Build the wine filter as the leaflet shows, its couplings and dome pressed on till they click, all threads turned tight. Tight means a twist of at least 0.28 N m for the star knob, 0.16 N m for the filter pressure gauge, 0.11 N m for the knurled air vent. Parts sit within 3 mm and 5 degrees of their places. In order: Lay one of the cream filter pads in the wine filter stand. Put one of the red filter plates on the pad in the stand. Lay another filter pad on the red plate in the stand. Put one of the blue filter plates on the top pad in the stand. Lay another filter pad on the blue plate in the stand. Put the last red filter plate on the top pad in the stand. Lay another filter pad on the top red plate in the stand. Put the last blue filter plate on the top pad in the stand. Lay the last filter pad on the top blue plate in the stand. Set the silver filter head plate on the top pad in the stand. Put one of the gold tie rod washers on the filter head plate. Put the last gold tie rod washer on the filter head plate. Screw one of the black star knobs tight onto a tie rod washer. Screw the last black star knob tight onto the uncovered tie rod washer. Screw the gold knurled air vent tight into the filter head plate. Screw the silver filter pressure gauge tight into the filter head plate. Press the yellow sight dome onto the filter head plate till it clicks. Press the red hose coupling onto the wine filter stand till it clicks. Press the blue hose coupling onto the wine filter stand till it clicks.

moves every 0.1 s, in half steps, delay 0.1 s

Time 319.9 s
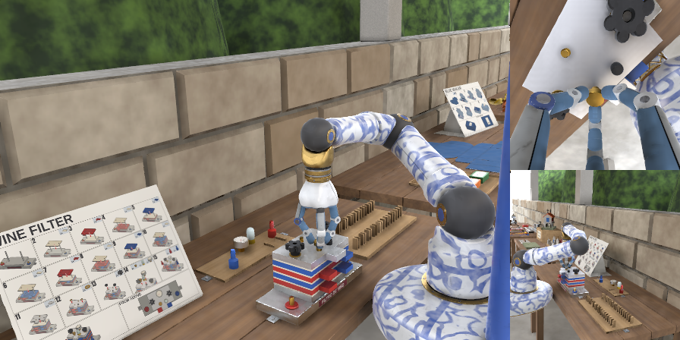C516 R535620510500600500586500449019t500483646i515509645m485508645e594570565

R500498500500544500500m521488487
R500498500499588502500
R500498500499610502500m520488487e525444480
R500500500499614502500
R500500500500616500500
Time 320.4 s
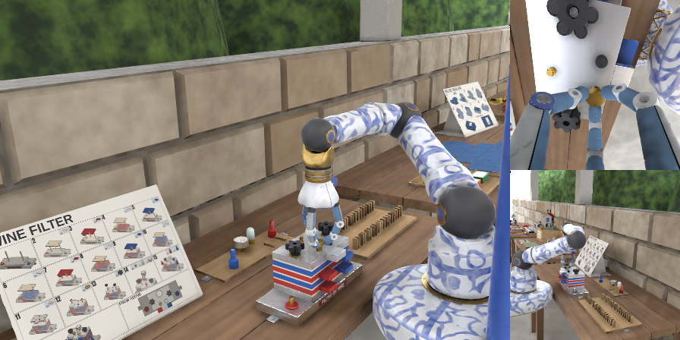C516 R535620510500600500522500402018t500483645i516508645m486508645e598560561

R500498500500616500500e522442470
R500498500499616502500
R502500501499614502500
R500500500499616502500
R500500500497616501500e516444453
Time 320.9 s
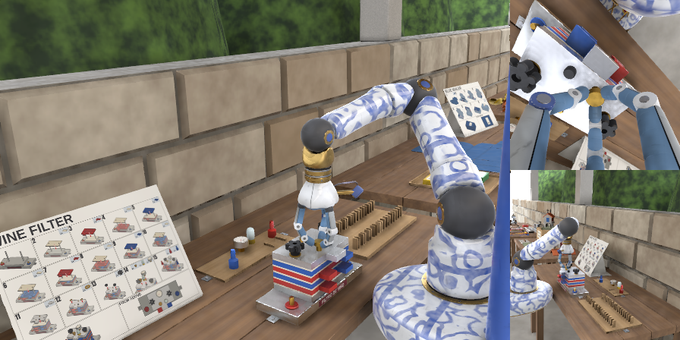C516 R535620510500600501435501424018t500483645i516508645m486508645e604543551

R501500498499616502500
R501500498500614500500
R501500498500614500500e509446437
R500500500499614502500
R500500500499614502500
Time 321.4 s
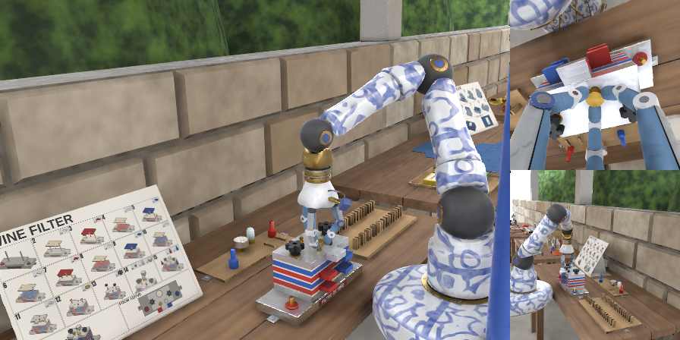C516 R535620510500600500404500527018t500483645i515508645m486508645e607529535

R501500498499614502500e501452425
R500500500499614502500
R500500500500616500500
R500500500500614500500e490468415
R500500500502614501500
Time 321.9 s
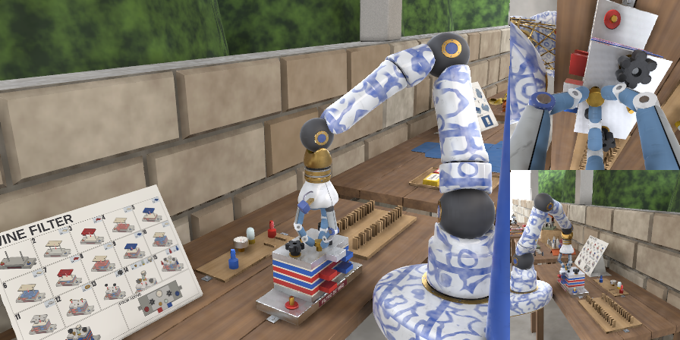C516 R535620510501600499474501597018t500483645i515508645m486508645e605518514

R502500501502614501500
R500500500500614500500e483482416
R500500500499616502500e489492446
R502500501502608501500e494496472
R502500501502568501500
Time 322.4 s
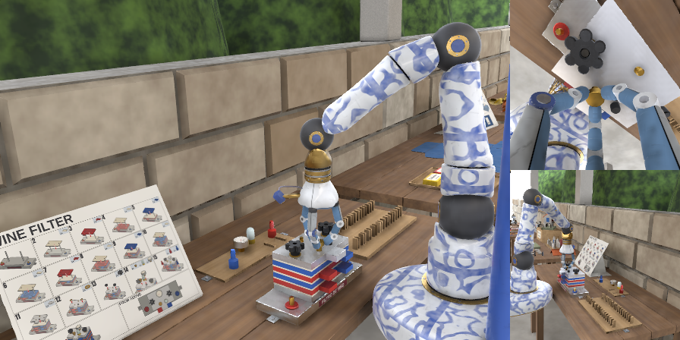C516 R535620510500600500566500575018t500483645i516508645m486508645e602514497

R500500500500526500500
R502500501500504500500
Re500500504
hold
hold
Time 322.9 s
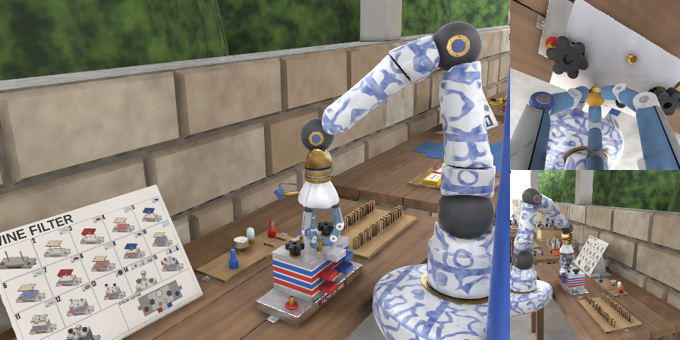C516 R535620510500600500569500572018t500483645i515508645m486508645e602514496

R500490500t500513494i483491491m515491492
R502482501500492500500t500504498i494497497m505497497e512500502
R502482501500454500500t500499500i500500499m499500500
R500486500500412500500i501500500m499501500
R497498501498390499500t500496501i504502501m496503501
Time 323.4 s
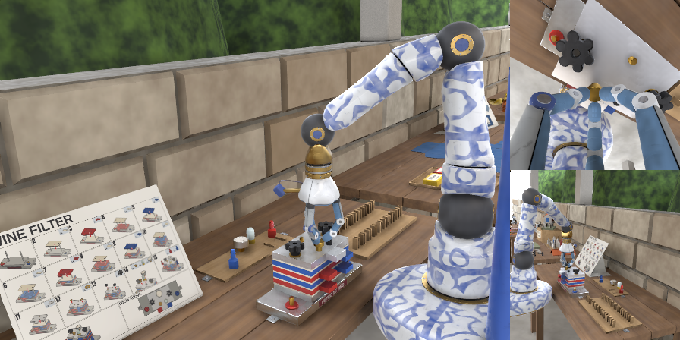C516 R535618510500600500535500594018t500482645i515508645m486508645e605515501

R499500502501386498500t500495501i505503501m495503501
R500500500501386498500i504503501m495503501
R501500498500384500500t500497500
R498500499498386499500t500498500e508538591
R500500500501386498500
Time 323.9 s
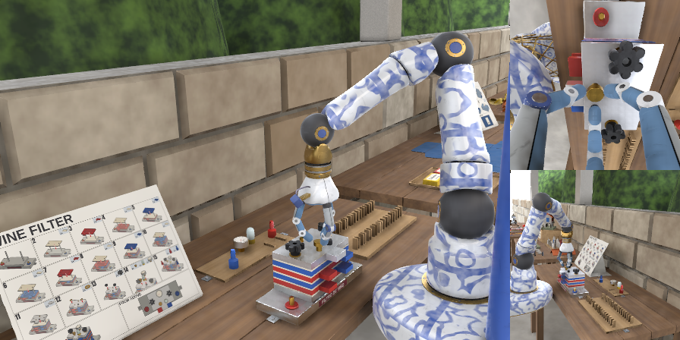C516 R535618510500600500437500578029t500477646i520511646m481511646e608521522

R500500500501386498500m499501501
R500500500500386500500e497552580
R500498500500386500500
R500500500500386500500
R499500497501386498500e483560566
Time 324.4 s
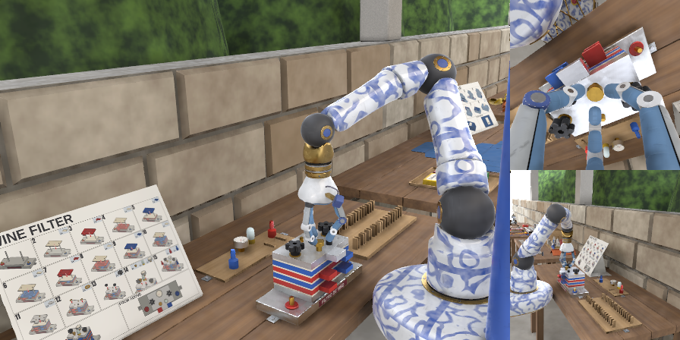C516 R535618510500600500400500497030t500477646i520511646m480512647e607534542

R500500500501386498500
R499500502501386498500
R500500500501386498500e479560550
R499500497501386498500
R500500500500386500500e476564540
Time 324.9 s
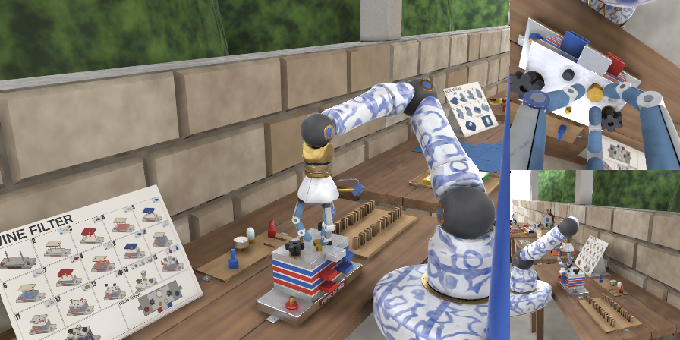C516 R535618510500600500451500413030t500477646i520511646m480512647e602550556

R501500498500386500500
R500500500502386501500e475562531
R498500499503384499500
R500500500503386499500
R500500500501386498500e480540514
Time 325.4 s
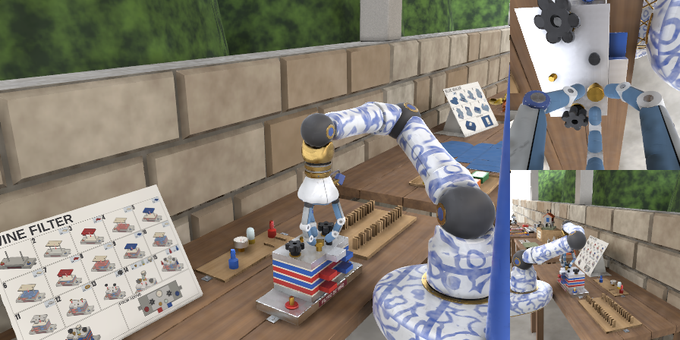C516 R535618510500600500550500413030t500477646i520511646m480512647e595566563

R500500500500386500500e486528508
R500502500500384500500e497510503
R501506498502392501500
R503512499503430499500
R500514500500472500500
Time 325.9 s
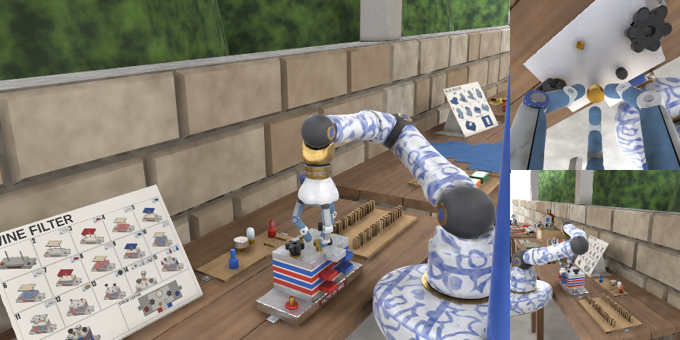C516 R535619510500600500599500485030t500477646i520511646m480512647e593571565

R500510500
hold
hold
hold
Rt500504501i496498501m505497500
Rt500510501i492496501m509495500
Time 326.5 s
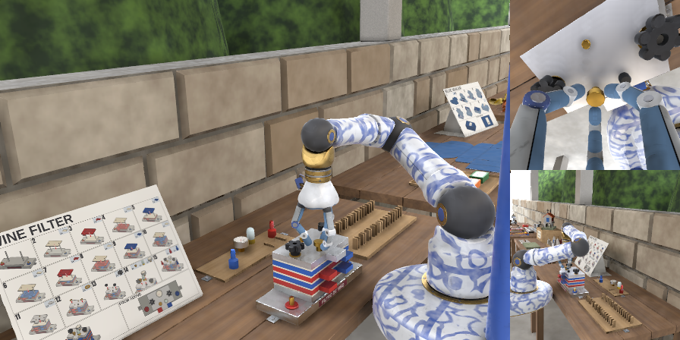C516 R535621510500600500599500487027t500479647i518510647m482511647e593572566

Rt500504499i494497498m507496497
Rt500510495i486492492m514492492
Rt500516490i478487485m522487485
Rt500512494i483490490m517491491
R500498500500524500500i484491491m516491492
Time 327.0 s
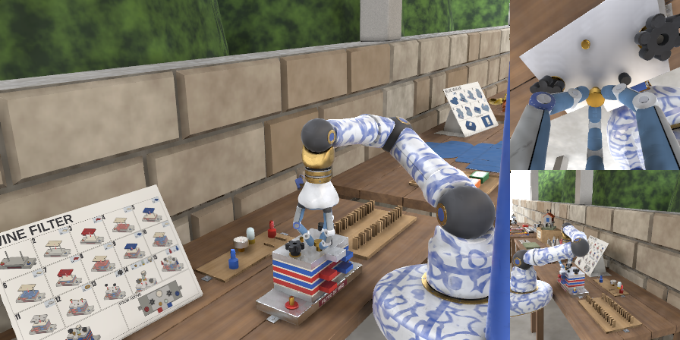C516 R535621510500600500599500487019t500483645i516509646m485508646e593573566

R500498500500568500500
R500498500500602500500m515491491
R500498500500614500500t500512494i482491490m516490490
R500498500500616500500t500514493i480490488m519489488e524444477
R500498500499616502500t500516492i478488486m521488487
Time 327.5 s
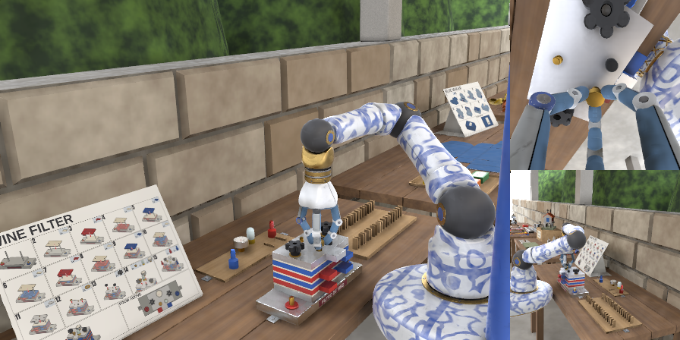C516 R535621510500600500558500418019t500483646i516508646m486508646e598560561

R502498501499616502500t500517491i477488485m522488486
R502498501499614502500m521488486
R500498500500614500500e518442464
R500498500500614500500
R500500500498614499500t500515493i479490488m519488488
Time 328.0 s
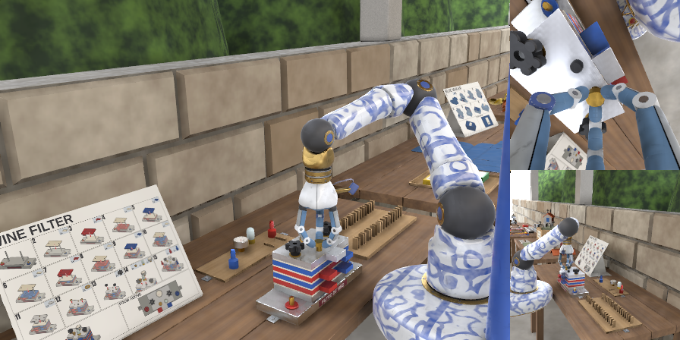C516 R535621510500600500451501413018t500483646i516508646m486508646e603544551

R503498499499614502500t500516491i477488485m521488486
R503498499499616502500i477488486
R501498498500616500500e509446437
R500498500500614500500m522488486
R500498500499614502500
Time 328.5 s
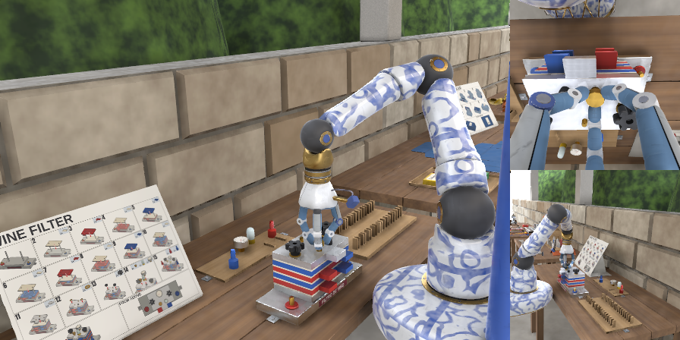C516 R535621510501600500401501488018t500483645i516508646m486508646e606529535

R501498498499614502500
R501498498499616502500e498456422
R501498498500616500500
R500500500500614500500
R500500500500614500500
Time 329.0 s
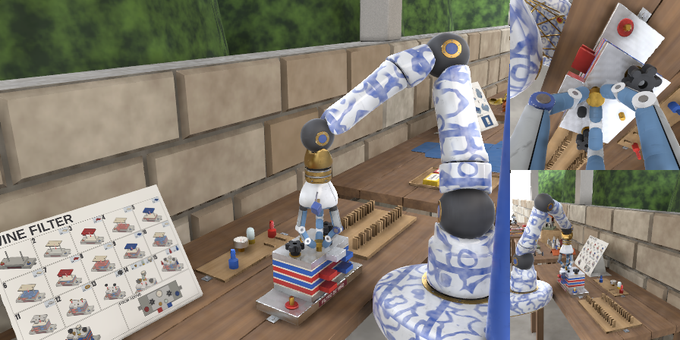C516 R535621510500600500439500579018t500483645i517506646m487510646e606518514

R500500500500614500500i475491486m520484486e484478414
R500500500500614500500
R500500500500614500500e486490437
R502500501502614501500e495496474
R502500501502614501500e500500494
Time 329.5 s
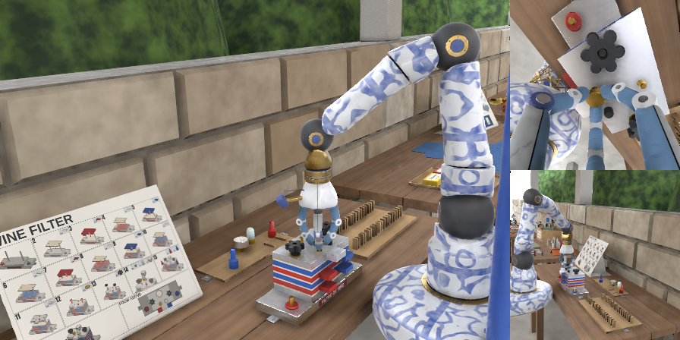C516 R535621510500600500545500589018t500483645i516507646m486509646e602514497

R502500501500590500500t500516492i475492485e501500498
R502500501500546500500
R502500501500514500500
hold
hold
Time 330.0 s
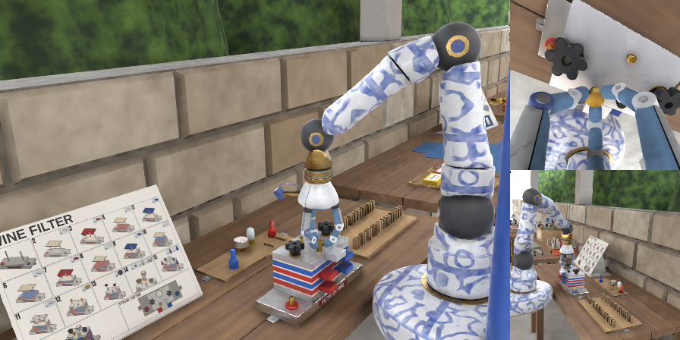C516 R535621510500600500571500570018t500483645i516507646m486509646e602514496

R502490501t500508497i487496494m511492494
R502480501500490500500t500501500i500499500m501500500e512500502
R502480501500454500500t500499500i501500500m499500500e514500520
R500488500500416500500t500499499i502501500m499501500e516506547
R500498500501396498500t500496500i504503500m495503500e514512568
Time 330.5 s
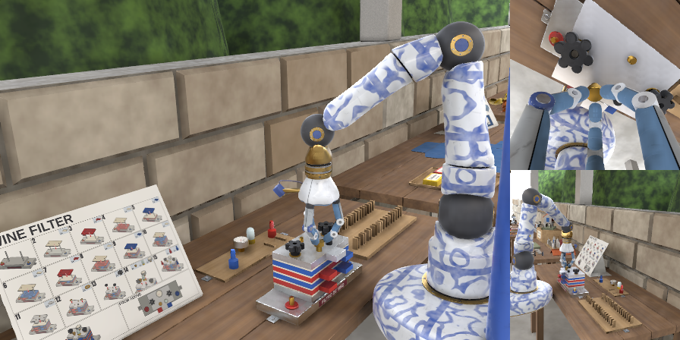C516 R535618510500600500539500592021t500481645i517508646m485509646e605514500

R500500500501392498500i504503500m495503500
R500500500500390500500t500497501i503503500
R500500500498392499500t500498501
R500500500499392497500t500498501
R500500500501392498500i500501501m499500501e503538581
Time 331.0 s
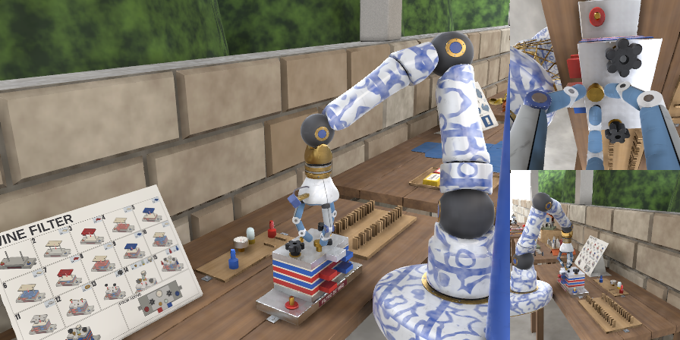C516 R535618510500600500453500588030t500478646i520511646m481512646e608521521

R498500499500392500500
R500500500500392500500
R500500500500392500500e493550572
R500500500501392498500
R500500500501392498500
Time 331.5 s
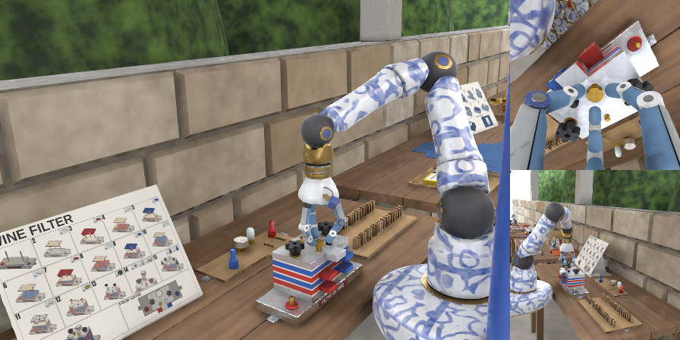C516 R535618510500600500401500511031t500477647i520512647m480512647e607533540

R498500499501392498500e485558561
R500500500500394500500
R500500500500394500500
R501502498501392498500e478558545
R498506499501398498500
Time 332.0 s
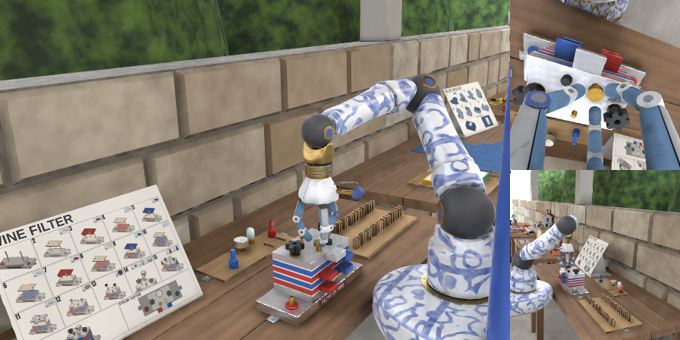C516 R535619510500600500442500418031t500477647i520512647m480512647e603548554

R499512502500436500500
R502514501
R501510498502496501500
hold
hold
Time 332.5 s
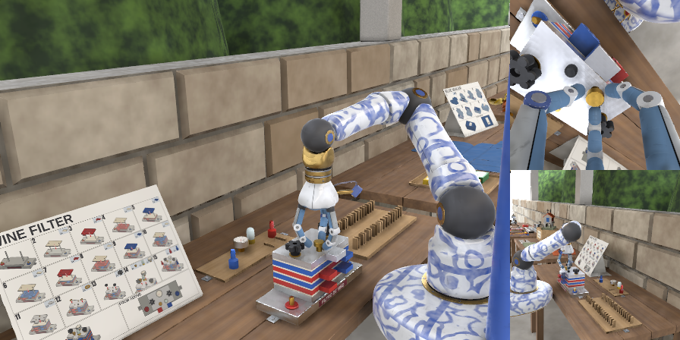C516 R535621510499600500459500409030t500477647i520512647m480511647e601553557

hold
Rt500505500i495497500m505498500
Rt500510500
Rt500505500i495497500m505497500
Rt500499500i495497500m505497500
Rt500505497i494497497m505497497
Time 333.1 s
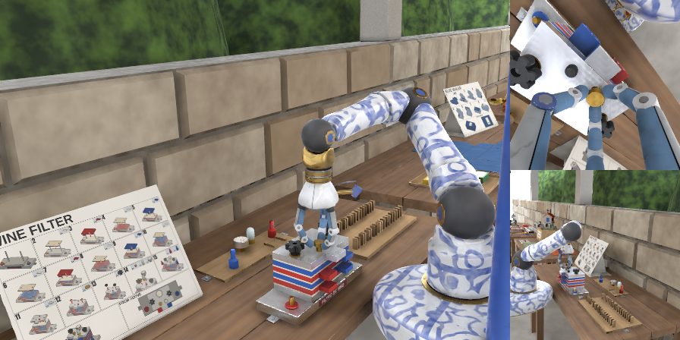C516 R535621510500600500459500409022t500481647i517510648m484509648e601553557

Rt500514494i486492492m514492492
Rt500521490i478487485m521488486
Rt500521489i476486483m523487484
R500500500500524500500i476486484
R500500500500566500500e510468480
R501498498500598500500t500520490m522486485
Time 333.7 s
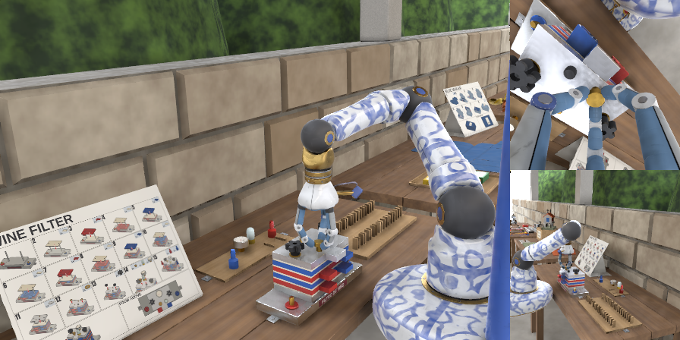C516 R535621510500600501441501419018t500483646i515509646m486509646e602550555

R500498500497610501500
R500500500499612502500e518444453
R500500500499612502500
R501500498500612500500
R500500500499612502500e511446440
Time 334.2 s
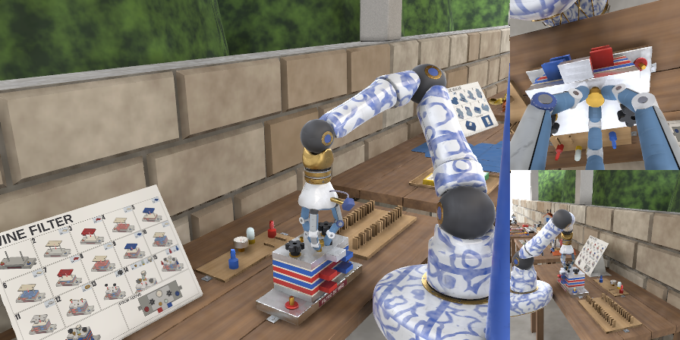C516 R535621510501600500401501515018t500483646i515509646m486509646e605535542

R500500500499612502500
R500500500499610502500
R500500500500610500500e501454425
R500500500500612500500
R500502500500614500500i474491484m520483485e492462420
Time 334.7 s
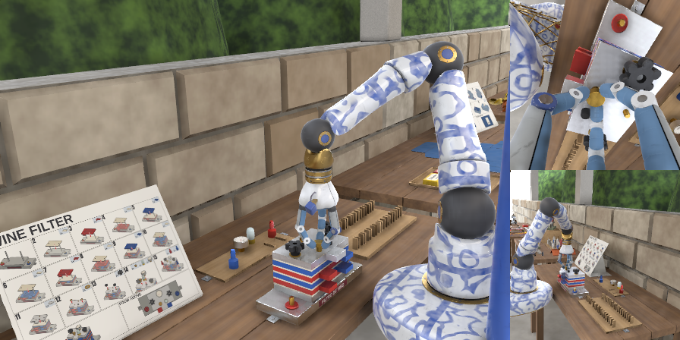C516 R535621510500600499450501587018t500484646i517507646m487510646e607522524

R500500500500612500500
R500500500500610500500
R500500500500612500500e485476413
R502500501502612501500
R501500503502612501500e483488427
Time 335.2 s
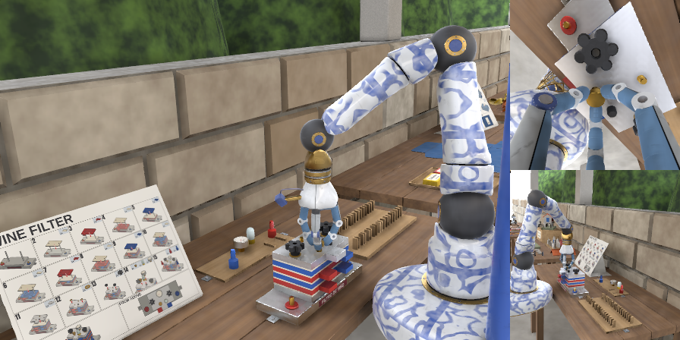C516 R535621509500600499546501589018t500483646i516507646m486510646e603515502

R502500501500588500500e489494461
R501500503500544500500i473491484m519482485
hold
Ri472493484m518480485
R501500503500500500500
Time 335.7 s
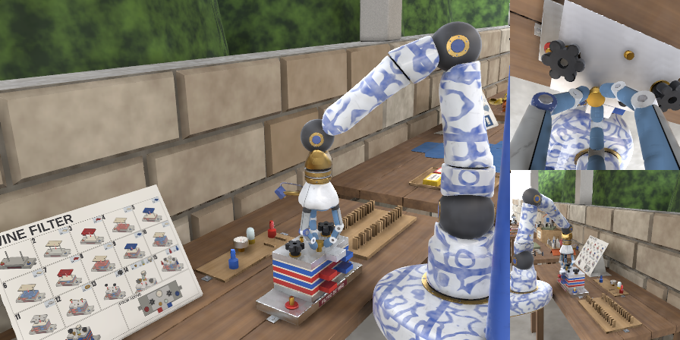C516 R535621509500600500577500564018t500484646i517506646m487511646e602514496

Ri471494484
hold
Rt500510496i485495494m510490494
Rt500499500i500499500m501500500
Ri501500500m499500500
Rt500499500i501501500m499501500
Rt500499499i501502499m499501499
Rt500498499i502502499m498501499
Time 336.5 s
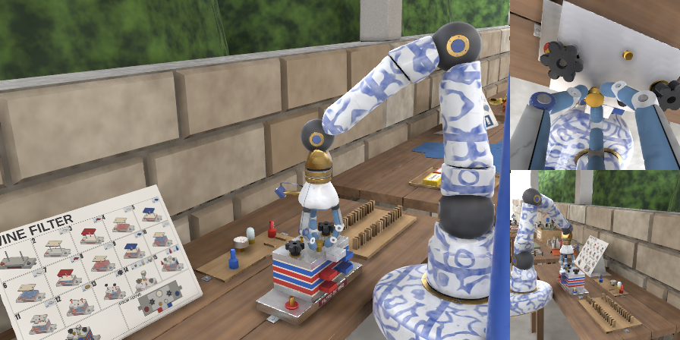C516 R535621510500600500577500563023t500481647i519506647m485512647e602514496

Rt500494499i505505500m493502500
Rt500493500i504505501
Rt500496500i502504500
Ri500502500m498500500
R500492500
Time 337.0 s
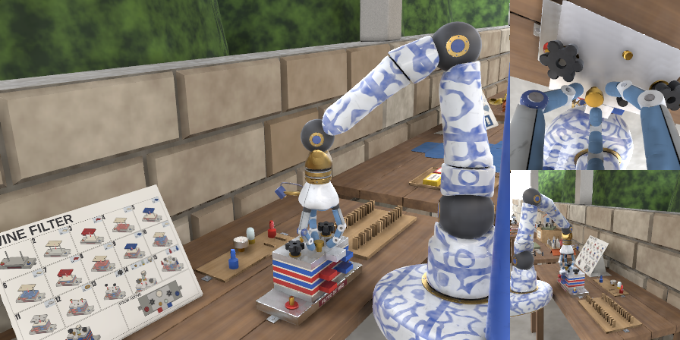C516 R535621510500600500577500564035t500474646i522512647m479514646e602514496

R500478500i500501500
R495458509500496500500
R483438521500488500500
R471438536501472498500
R460456549501452498500e479508537
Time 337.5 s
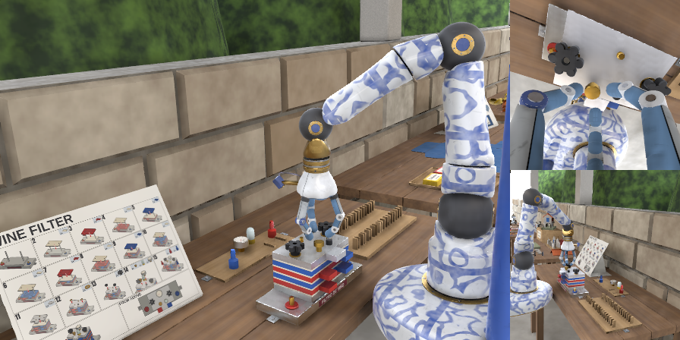C516 R533611513500600500573501568035t500474646i522513647m478513646e605515501

R454474557500436500500e476522583
R450490568500422500500e475538619
R445500575500410500500e469552625
R443510575500402500500e463562618
R445518575502400501500e459568604
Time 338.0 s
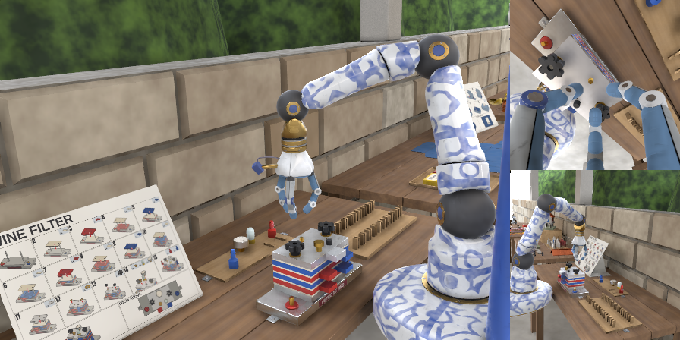C516 R520607529500600499516501599035t500474646i522513647m478513646e597525528

R447522576502398501500e458572591
R448524574502398501500e457572578
R448528574502398501500e457574567
R448530572502400501500e457576556
R448532572502400501500e454576547
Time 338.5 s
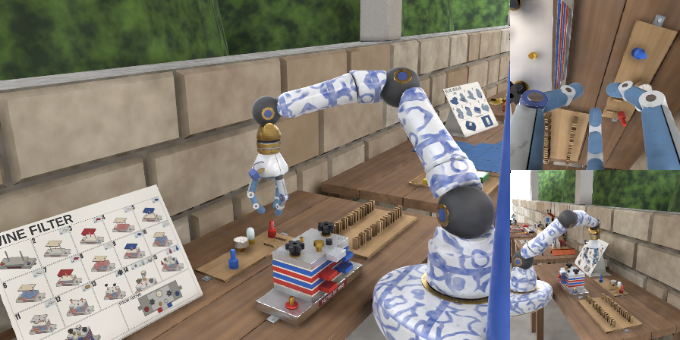C516 R505615550501600499425501566035t500474646i522513647m478513646e586545548

R448534572502398501500e453574538
R449536570501398503500e451570528
R450540568501400503500e448568518
R449550570502404501500e443572510
R447560571502410501500e437576501
